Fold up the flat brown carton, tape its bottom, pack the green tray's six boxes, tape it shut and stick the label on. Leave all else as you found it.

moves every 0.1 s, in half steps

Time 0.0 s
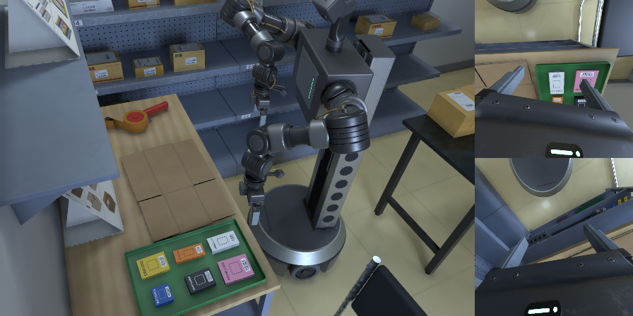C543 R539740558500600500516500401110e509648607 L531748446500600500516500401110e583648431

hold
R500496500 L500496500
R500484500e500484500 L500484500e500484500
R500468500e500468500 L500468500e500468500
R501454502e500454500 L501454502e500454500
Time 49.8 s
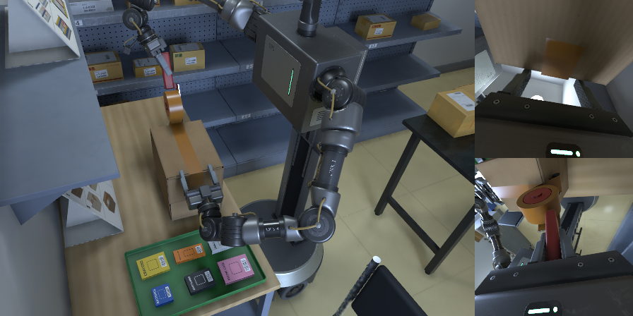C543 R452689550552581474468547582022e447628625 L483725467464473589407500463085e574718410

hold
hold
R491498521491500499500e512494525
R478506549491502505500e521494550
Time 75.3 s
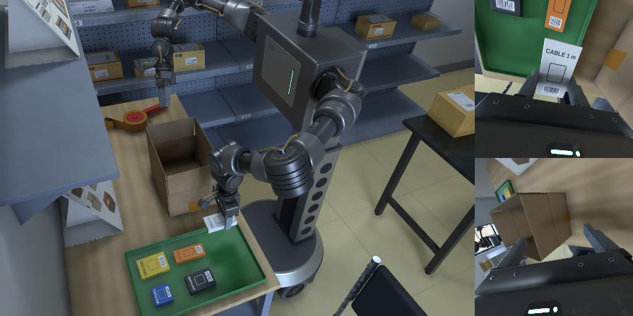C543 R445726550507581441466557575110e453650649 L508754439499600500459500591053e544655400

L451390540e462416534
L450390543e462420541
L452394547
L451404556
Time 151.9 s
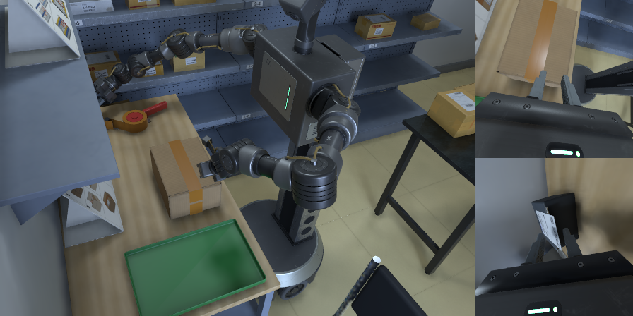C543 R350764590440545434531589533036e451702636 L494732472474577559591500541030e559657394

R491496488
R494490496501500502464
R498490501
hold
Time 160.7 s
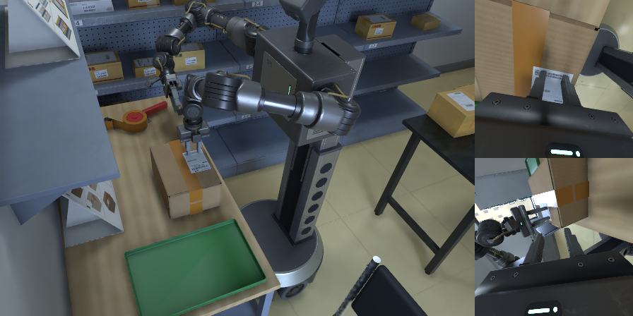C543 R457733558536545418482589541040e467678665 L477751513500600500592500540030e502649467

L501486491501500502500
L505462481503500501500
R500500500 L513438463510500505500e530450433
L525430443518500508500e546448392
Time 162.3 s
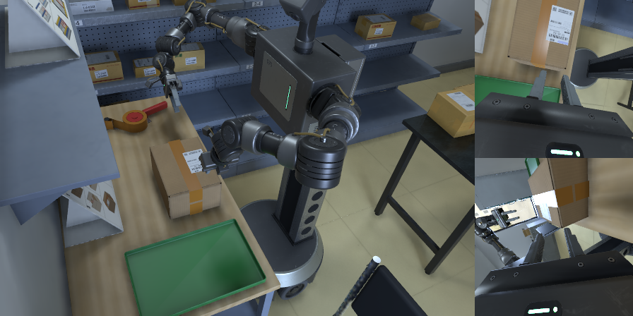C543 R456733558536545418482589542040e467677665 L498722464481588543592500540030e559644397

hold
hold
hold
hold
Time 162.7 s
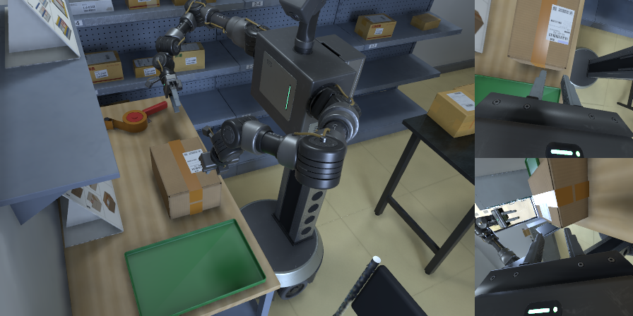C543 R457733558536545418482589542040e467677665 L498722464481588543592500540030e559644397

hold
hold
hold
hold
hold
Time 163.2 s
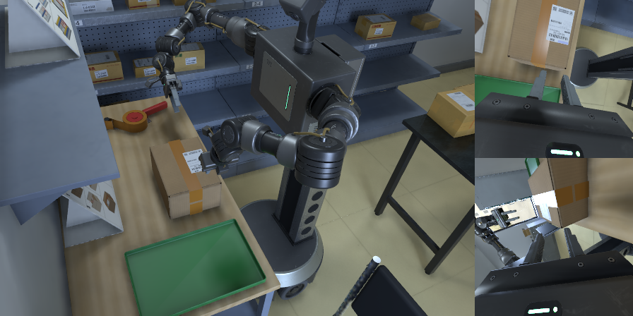C543 R456733558536545418482589542040e467677665 L498722464481588543592500540030e559644397

hold
hold
hold
hold
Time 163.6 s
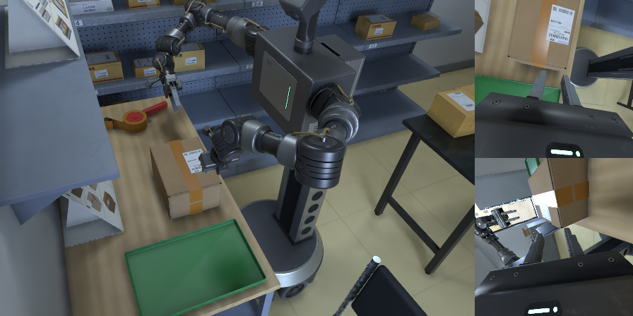C543 R456733558536545418482589542040e467677665 L498722464481588543592500540030e559644397

hold
hold
hold
hold
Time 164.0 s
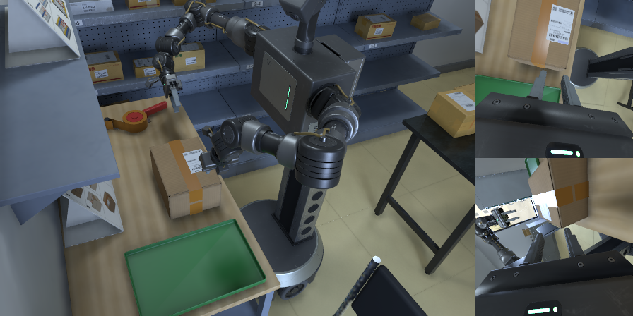C543 R456733558536545418482589542040e467677665 L498722464481588543592500540030e559644397

done
